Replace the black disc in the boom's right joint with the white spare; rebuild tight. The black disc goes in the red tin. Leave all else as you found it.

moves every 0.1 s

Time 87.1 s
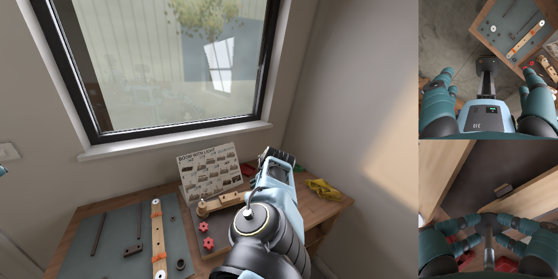C526 R578663404500600500402500520021t519482610i519520610m481519610r481482609e555568343 L416531277500600500546500589112t519566631i519434631m481434631r481566631e438513214

Rm500499500r500505500
Rt500502498i500497498m500498498r500502498
Rt500504498i500494497m500496497r500504497
Ri500493496m500495496r500505496
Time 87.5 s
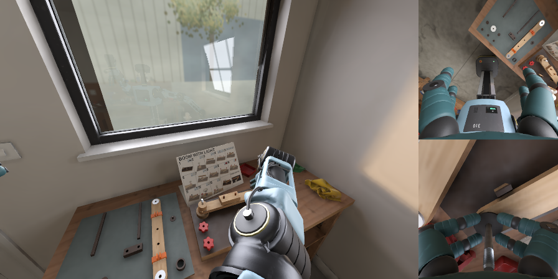C526 R578663404500600500402500520022t518482609i519520610m481518609r481483610e555568343 L416531277500600500546500589112t519566631i519434631m481434631r481566631e438513214

hold
R500493498t500505498
R500486498m500494497
R500477497
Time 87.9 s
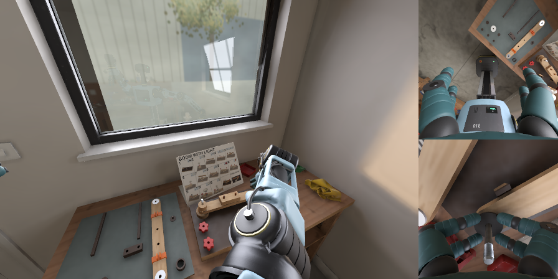C526 R578660404500600500402500520021t518482610i519520610m481518609r481483609e556566342 L416531277500600500546500589112t519566631i519434631m481434631r481566631e438513214

R500469497t500505497e516477492 Le501500502
R500464498i500492496e515476491
R499461498t500506496i500492495m500493496r500506496
R499458499i500491495
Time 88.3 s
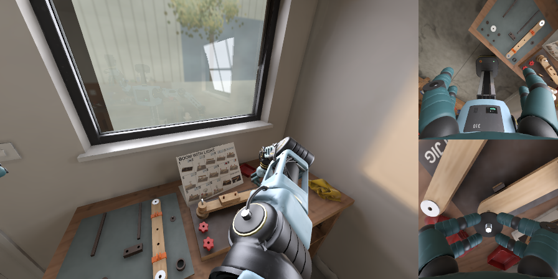C526 R578649404500600500402500520021t518482609i519520610m481519609r481483609e562558339 L415531277500600500546500589112t519566631i519434631m481434631r481566631e438513213

R500457499
R500458498
R500463498
R500475498
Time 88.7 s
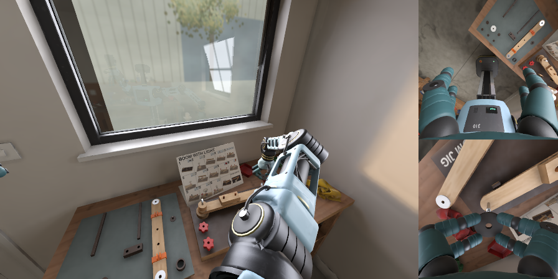C526 R578636404500600500402500520021t518482609i519520610m481519609r481483609e566550335 L415531277500600500546500589112t519566631i519434631m481434631r481566631e438513213

hold
hold
hold
hold
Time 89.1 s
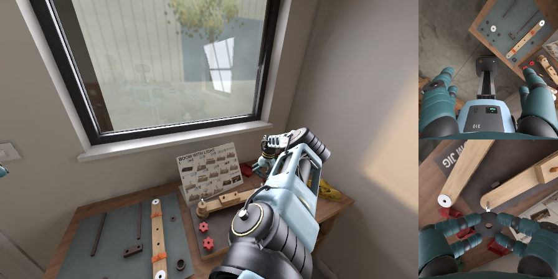C526 R578634404500600500402500520021t518482609i519520610m481519609r481483609e566549334 L416531277500600500546500589112t519566631i519434631m481434631r481566631e438513213

hold
B499499501
B494495504
B488489509
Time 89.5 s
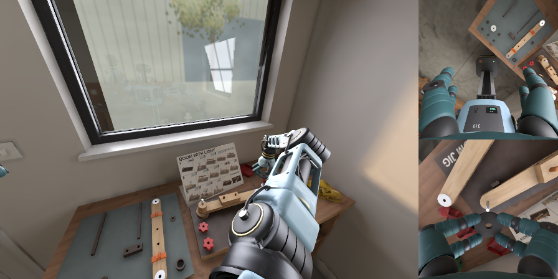C526 R579634404500600500402500520021t518482609i519520610m481519609r481483609e567549334 L416531277500600500546500589112t519566631i519434631m481434631r481566631e438513214

B482483514
B476477518
B470472522
B465467525
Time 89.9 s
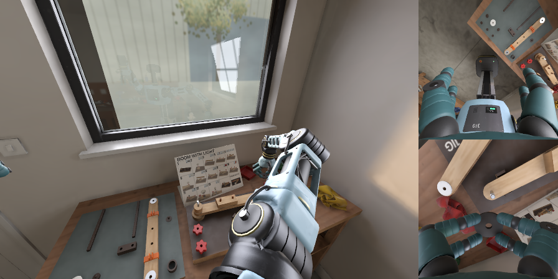C526 R578634404500600500402500520021t518482609i519520610m481519609r481483609e565549333 L416531277500600500546500589112t519566631i519434631m481434631r481566631e436513214

B461463529
B457459532
Rr500506498 B454456534
R501499499 B452454535
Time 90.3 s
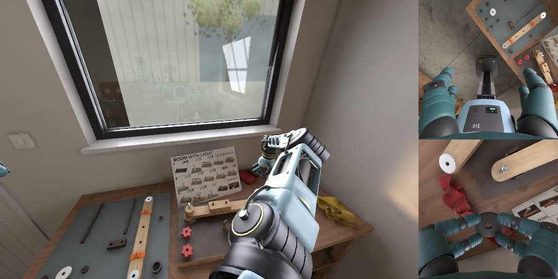C526 R578634405500600500402500520021t518482609i519520610m481519609r481483609e565549333 L416531277500600500546500589112t519566631i519434631m481434631r481566631e435513214

B451452537
B450451537
B450452537
B451453537
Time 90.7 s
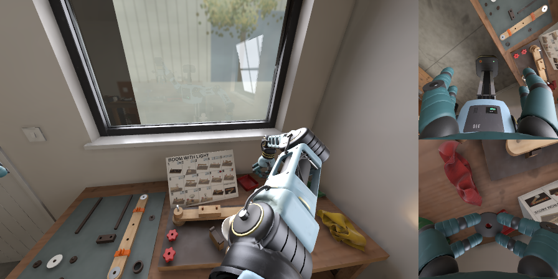C526 R578634404500600500402500520021t518482609i519520610m481519609r481483610e564549333 L415531277500600500546500589112t519566631i519434631m481434631r481566631e434513214

B453454536
B455456534
B458460531
B462464528
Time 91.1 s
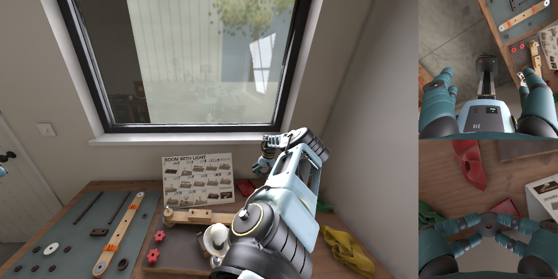C526 R577634404500600500402500520021t518482609i519520610m481519609r481483610e564549333 L415531277500600500546500589112t519566631i519434631m481434631r481566631e434513213

B466468525
B471472522
B476478518
B482484513
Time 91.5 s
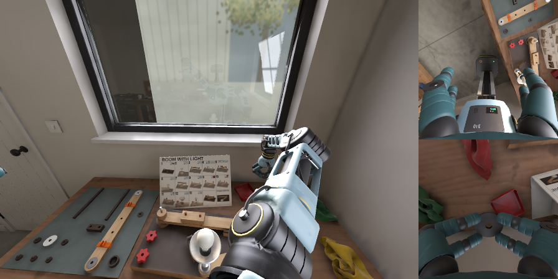C526 R577634404500600500402500520021t518482609i519520610m481519609r481483610e565549333 L415531277500600500546500589112t519566631i519434631m481434631r481566631e435513213

B489489508
B495495504
hold
Rt500507495m500493496r501505497
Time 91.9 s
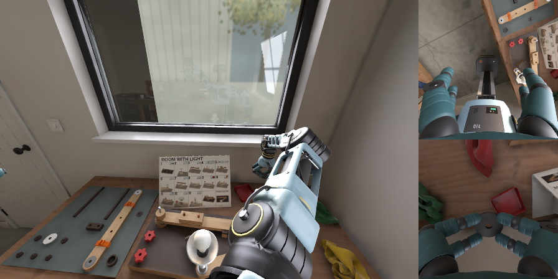C526 R578634404500600500402500520021t518482609i519520610m481519609r481483610e566549334 L415531277500600500546500589112t519566631i519434631m481434631r481566631e437513213

hold
hold
hold
R493501506504504499500
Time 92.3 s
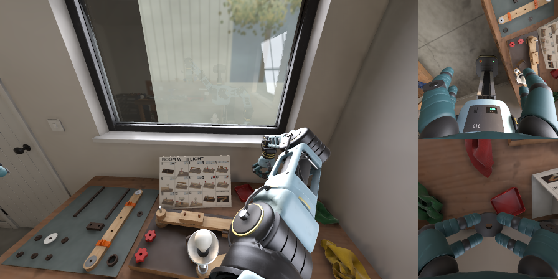C526 R578634404500600500402500520021t518482609i519520610m481519610r481483609e566549334 L416531277500600500546500589112t519566631i519434631m481434631r481566631e438513213

R482503514509508498500
R469513519512512498500
R462524521513513498500
R460535520513513499500
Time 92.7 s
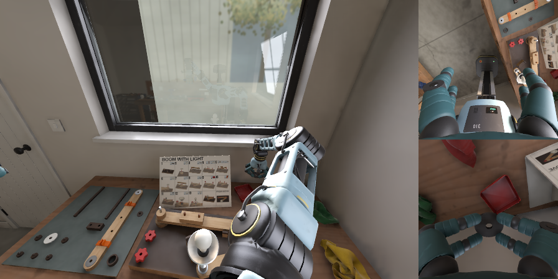C526 R568639412504599512406500533020t518483609i519519610m481519610r481483609e564549336 L415531277500600500546500589112t519566631i519434631m481434631r481566631e438513214

R463541517513512500500
R471538512512510500500
R480531507511509500500
R489518502
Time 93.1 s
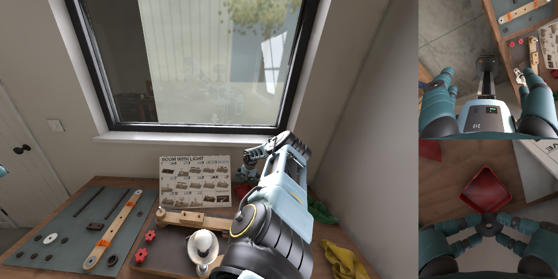C526 R559652416506597524410495544020t518483608i519519610m481519610r481483610e560554339 L416531277500600500546500589112t519566631i519434631m481434631r481566631e438513213

hold
R499502499
R500500499501500501500
hold
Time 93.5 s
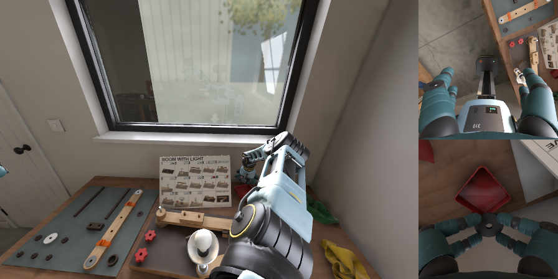C526 R558653417506596526411494545020t518483608i519519610m481519610r481483610e559554340 L416531277500600500546500589112t519566631i519434631m481434631r481566631e438513213

hold
hold
R502513497
R504528497
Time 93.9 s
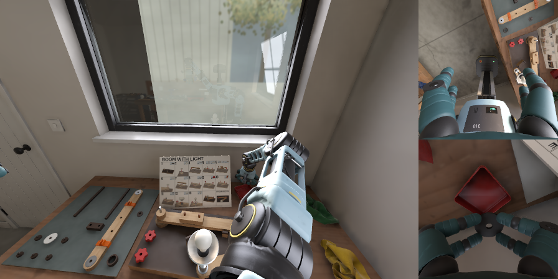C526 R558656416506596526411493545020t518483608i519519610m481519610r481483610e559555340 L416531277500600500546500589112t519566631i519434631m481434631r481566631e438513213

R505542497
R505548497
R503545498501500499500
R502537498
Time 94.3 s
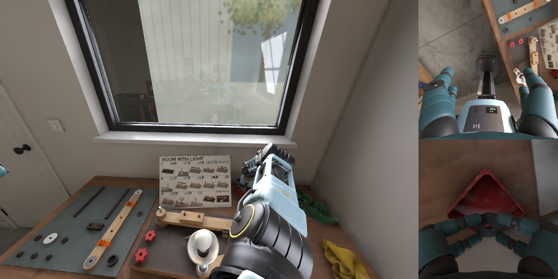C526 R560671416506596526411493545020t518483608i519519610m481519610r481483610e554566343 L416531277500600500546500589112t519566631i519434631m481434631r481566631e438513213

R501526498
R501517498t500505497i501491494m501492495r501505498
hold
hold
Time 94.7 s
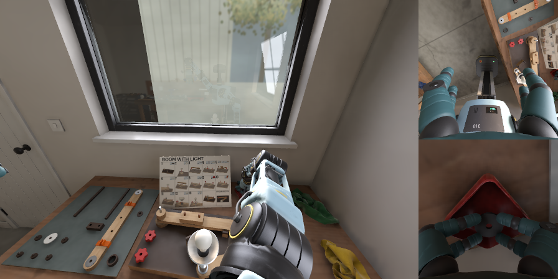C526 R560677416506596526411494545020t518483609i519519609m481519610r481483610e550573344 L416531277500600500546500589112t519566631i519434631m481434631r481566631e438513213

hold
hold
R500501501499500500500
R500504504
R500506506498500500500
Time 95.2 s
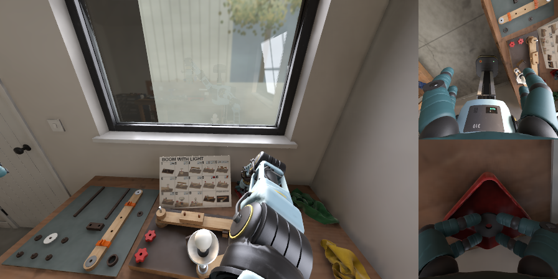C526 R560678417506597525411494545020t518483609i519519609m481519610r481482610e549575344 L416531277500600500546500589112t519566631i519434631m481434631r481566631e438513213

R500506506
R500503503499500501500
hold
R500499499
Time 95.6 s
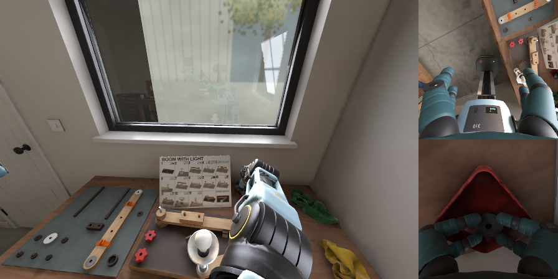C526 R560680418506597524411494545020t518483609i519519609m481519610r481482610e546581343 L416531277500600500546500589112t519566631i519434631m481434631r481566631e438513213

hold
Ri501492495m501492495r501506497
hold
Rt500503499i501496498m501496498r501503499
R500499498t500499500i500499500m500499500r500499500
